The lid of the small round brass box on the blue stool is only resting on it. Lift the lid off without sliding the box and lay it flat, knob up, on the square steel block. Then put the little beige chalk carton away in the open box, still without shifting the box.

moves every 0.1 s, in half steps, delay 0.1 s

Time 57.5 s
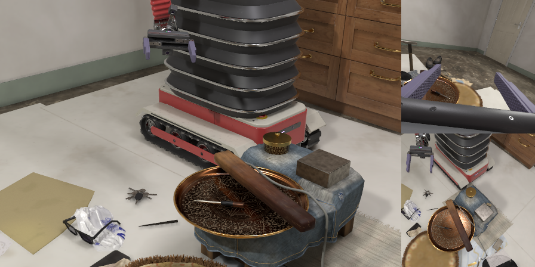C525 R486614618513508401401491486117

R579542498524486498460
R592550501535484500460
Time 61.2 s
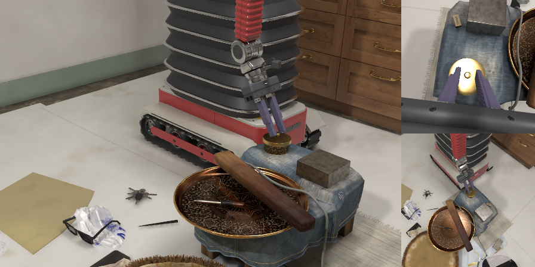C525 R568678626536586463427501431033

hold
R500496500500500500467
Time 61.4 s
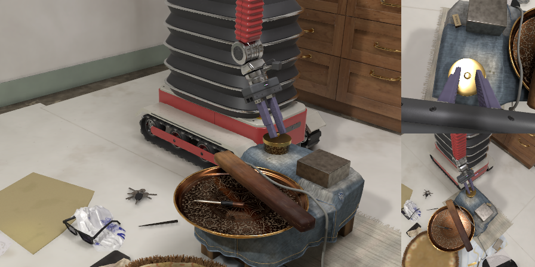C525 R568678626536586463427501431033

R500498500
hold
hold
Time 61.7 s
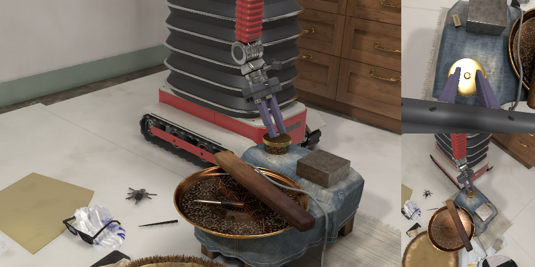C525 R568678626536586463427501431033

hold
hold
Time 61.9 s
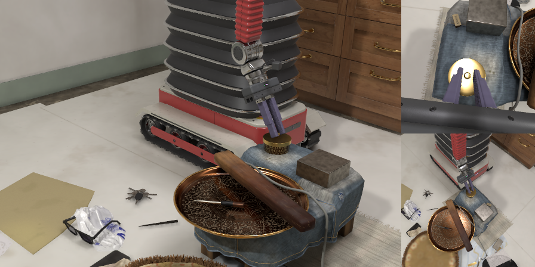C525 R568678626536586463427501431019

hold
hold
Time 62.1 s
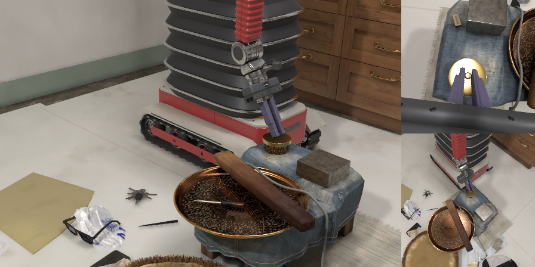C525 R568678626536586463427501431014

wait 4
R500492500
R500484500
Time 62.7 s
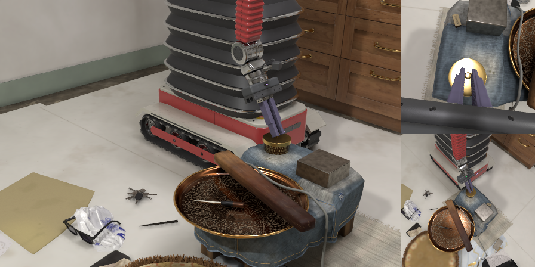C525 R568678626536586463427501431014

R500474498
R502466498
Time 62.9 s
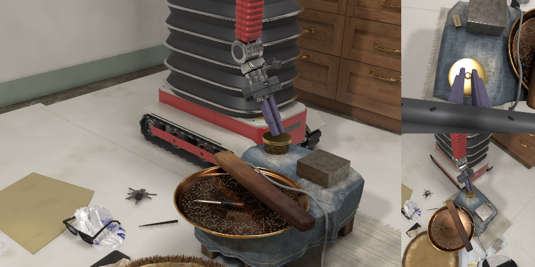C525 R568677626536586463427501431014

R506464491
R513468481
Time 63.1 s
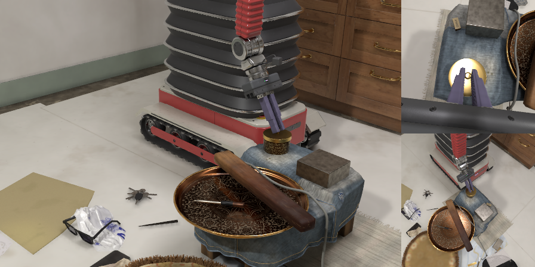C525 R568674625536586463427501431014

R524474465
R534478451500498500500
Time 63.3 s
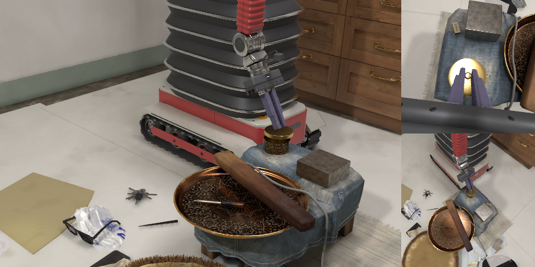C525 R570671624536586463427501431014

R541482435500494500500
R549484426500494500500
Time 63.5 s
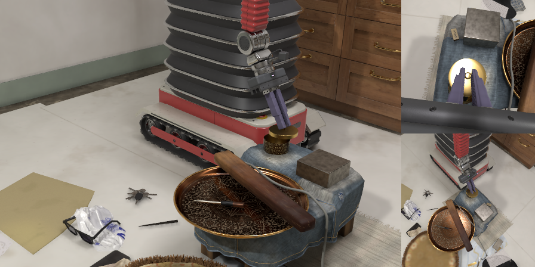C525 R573669619536586463428501431014

R554486419500494500500
R556490416498492500500
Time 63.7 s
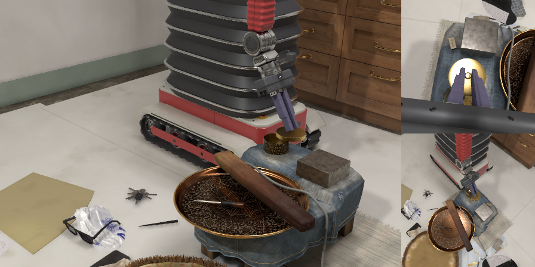C525 R578667611537586464429501429014

R556494416498492500500
R554498419500494500500
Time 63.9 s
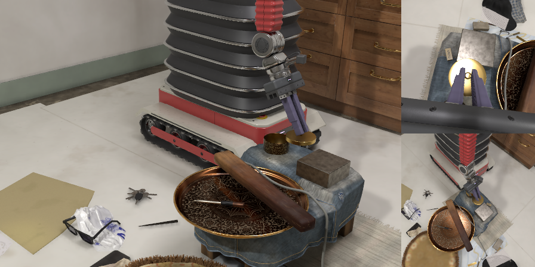C525 R584666602538586465431500427014

R547500426500496500500
R539502438
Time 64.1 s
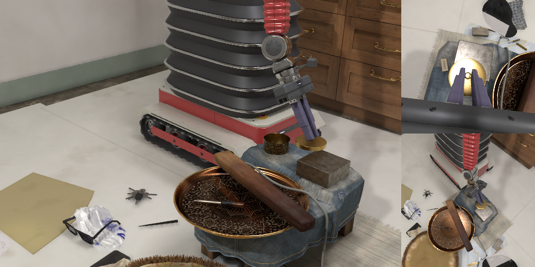C525 R590666593538586466433500426014

R527506458498498498500
R514508479
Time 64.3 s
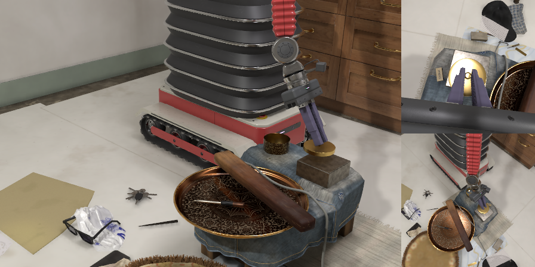C525 R594667587538586467434500425014

R506504491
hold
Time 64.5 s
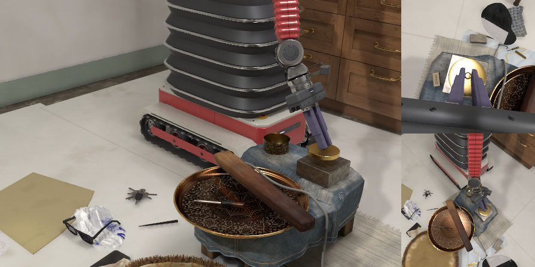C525 R596668584539586466435500424014

R500496500
hold
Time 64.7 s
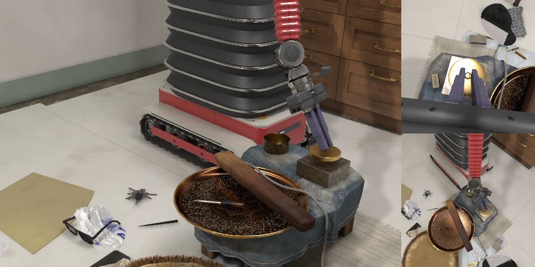C525 R597668584539586466435500424014

hold
R500504500
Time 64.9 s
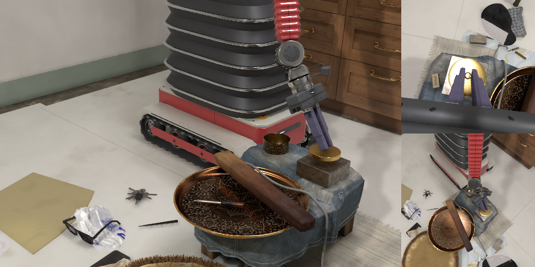C525 R597668584539586466435500424014

R500512502
R499518504
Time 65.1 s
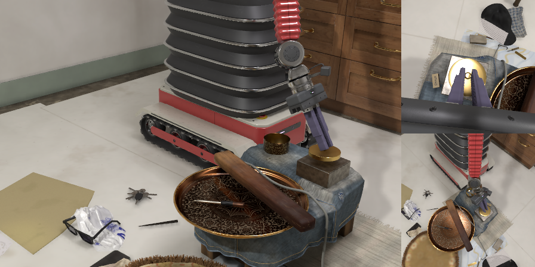C525 R597669584539586466435500424014

R498518502
R500514500
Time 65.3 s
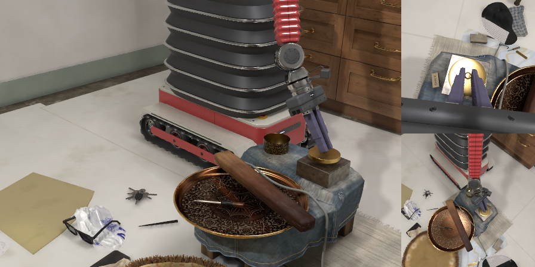C525 R597671584539586466435500424014

R500510500502500500514
R500504500
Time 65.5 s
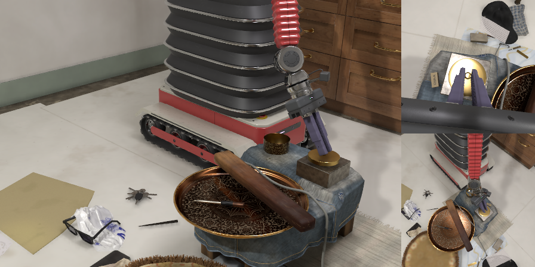C525 R596673584539586466435500424014

hold
hold
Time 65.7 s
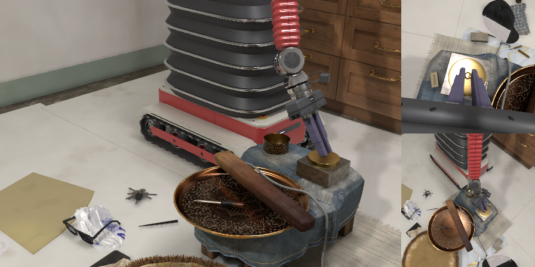C525 R597673584539586467435501424014

hold
R500498500
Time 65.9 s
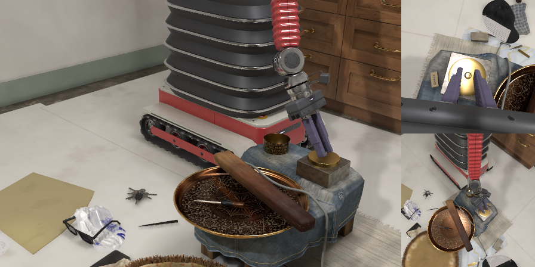C525 R596674584539586467435501424028

hold
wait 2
R499486504
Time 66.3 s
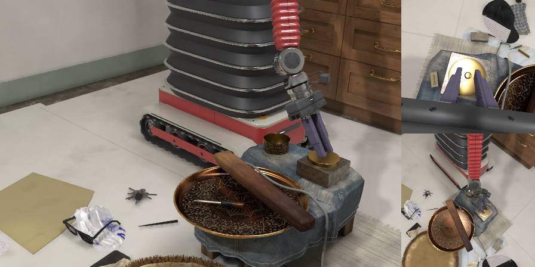C525 R596674584539586467435501424028

R498472511500500502497
R502462522503496504500
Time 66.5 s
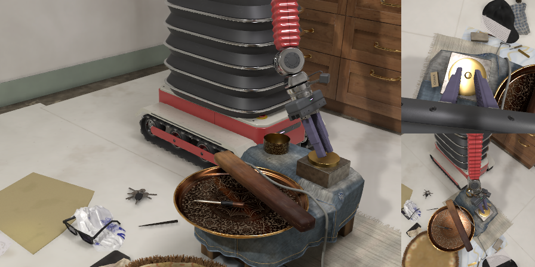C525 R596673584539586467435501424028

R509462537505490507500
R517470546508486511500
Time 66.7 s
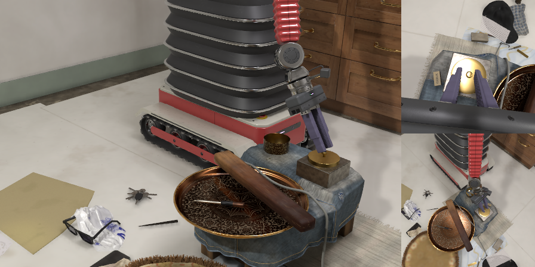C525 R596669586538586468435500424028

R522482553510482512500
R526498554510480512500
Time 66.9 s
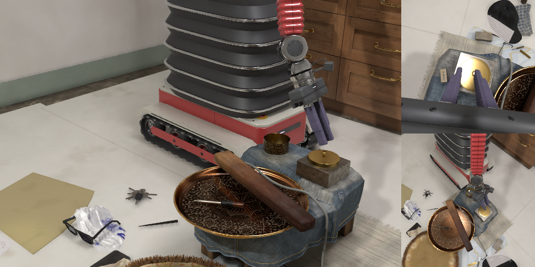C525 R598666591537589471439500421025

R528510550511482514500
R528522540511484514500
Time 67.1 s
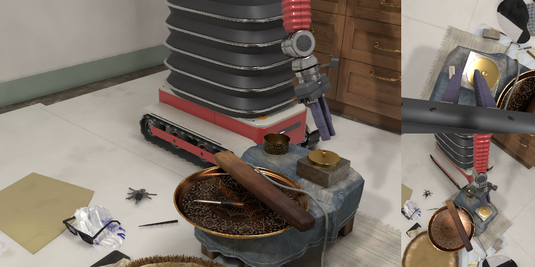C525 R601666596534591477445500417025

R524532530508484513500
R520542523506484511500
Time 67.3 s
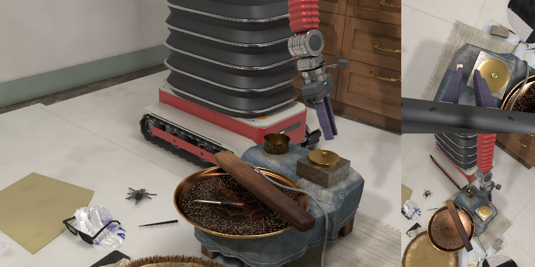C525 R604668600531594482450500413025

R517546513506486511500
R514542508504488509500
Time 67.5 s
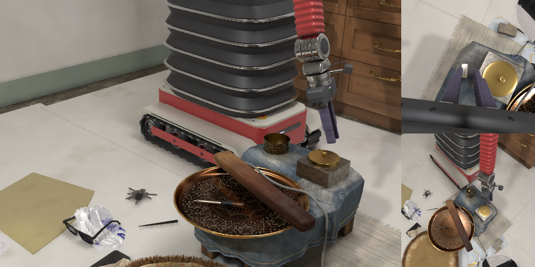C525 R606672603528595486455500411025

R507530503501494506500
R504518499
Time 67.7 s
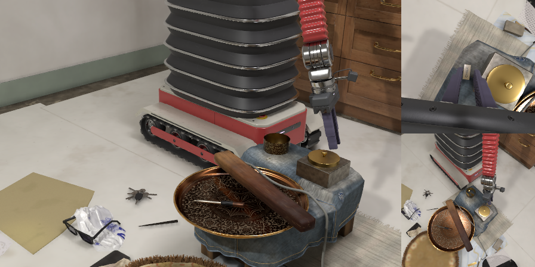C525 R608677604525596489459500409025

hold
R502500500500500500500
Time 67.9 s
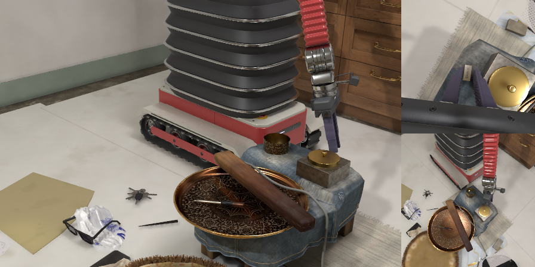C525 R608680604524597490460500408025

hold
hold
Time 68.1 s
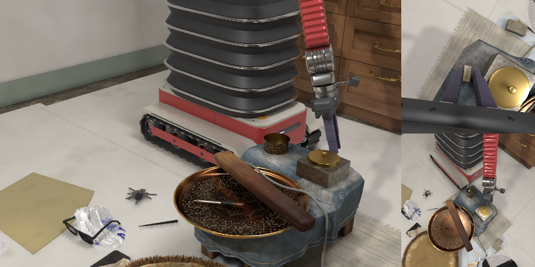C525 R608680604524597490460500408025

hold
R502508498
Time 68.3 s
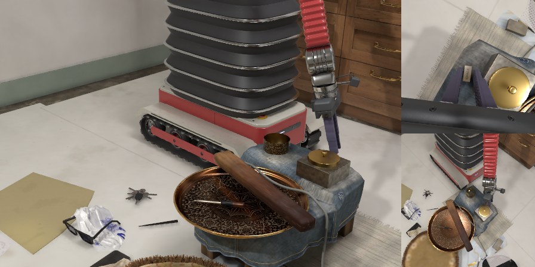C525 R608680604524597490460500408025

R506520497
R509534496
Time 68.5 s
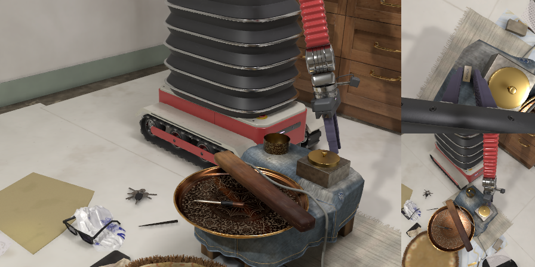C525 R609681603524597490460500408025

R511538494500500500497
R507534497
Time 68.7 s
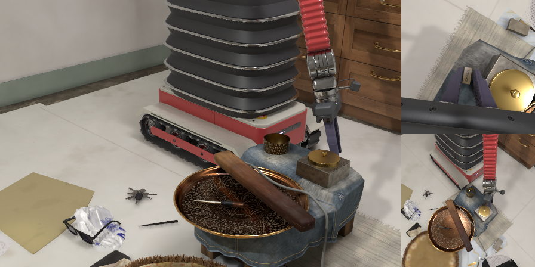C525 R610684603524597490460500408025

R506520497
R502508498
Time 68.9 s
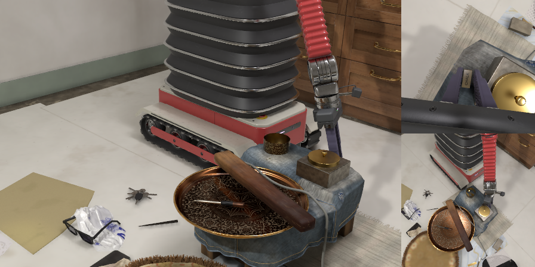C525 R610689603524597490460501408025

hold
R500498500500500500497
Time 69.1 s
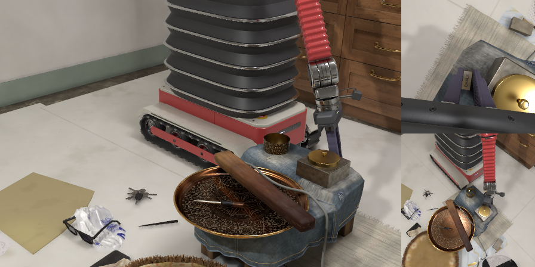C525 R611690602524597490460500408022

R500498500
R500498502500500500497
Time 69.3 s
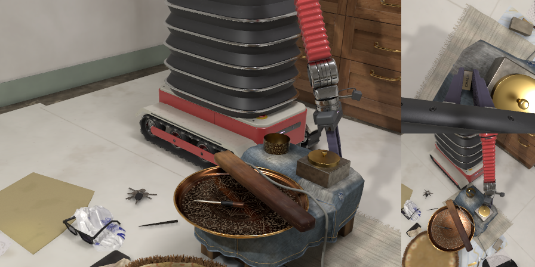C525 R611690602524597490460500408019

hold
hold
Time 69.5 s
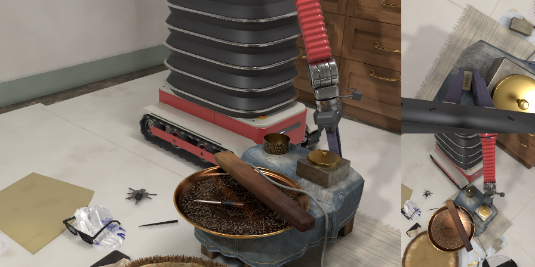C525 R611690602524597490460500408019

hold
R498484500500500500497
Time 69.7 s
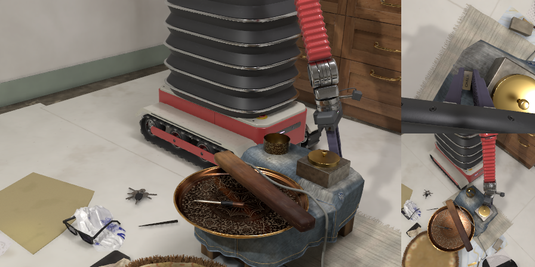C525 R611690602524597490460500408019

R496470503
R492456501
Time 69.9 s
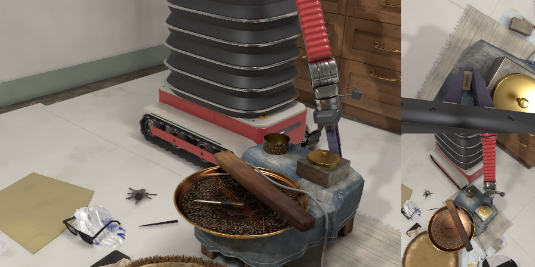C525 R611688603524597490460500408018

R483452509500502500500
R476452513500504500500
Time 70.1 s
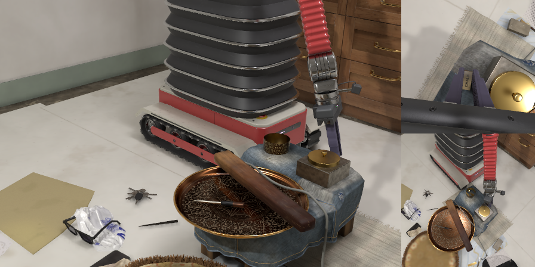C525 R610684603524597490460500409018

R467456518500508500500
R458460524500508500500
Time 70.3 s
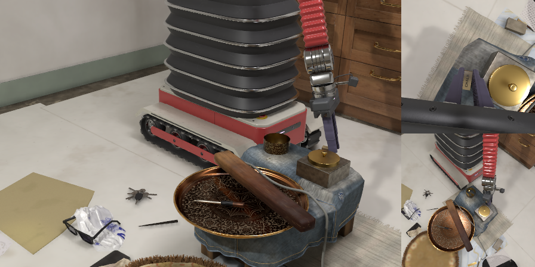C525 R607679605524597489458500409018

R451464530502508500500
R445472533502510500500
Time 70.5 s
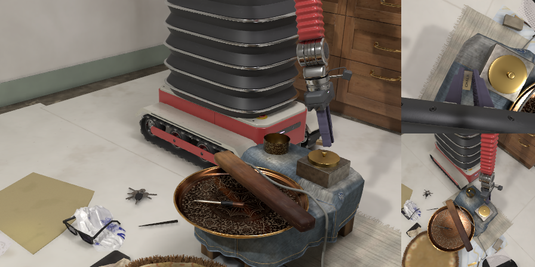C525 R602675607523596488455500411018

R443480533500510500500
R441488533500508500500
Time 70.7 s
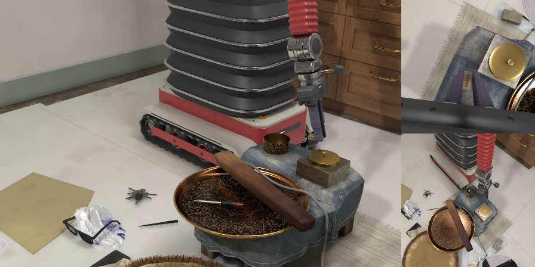C525 R596673610523596487451500413018

R443492535500508500500
R443494533500510500500
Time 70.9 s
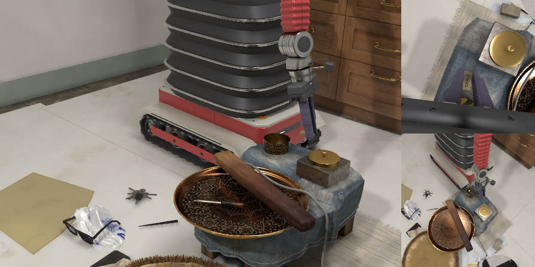C525 R590672614523596487449500414018

R441500535500510502500
R440504536500510502500
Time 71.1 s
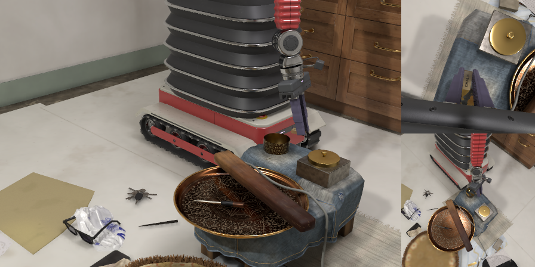C525 R584672617522596486446500416018

R440510536500508500500
R441514531500506500500
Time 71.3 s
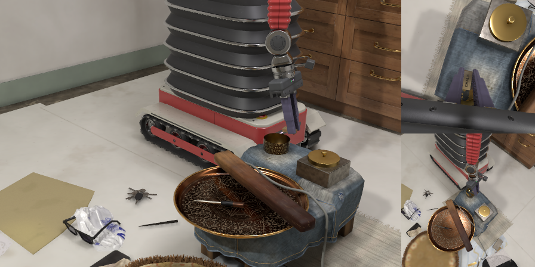C525 R577673621521597485443500418018

R454518527500504500500
R474518515
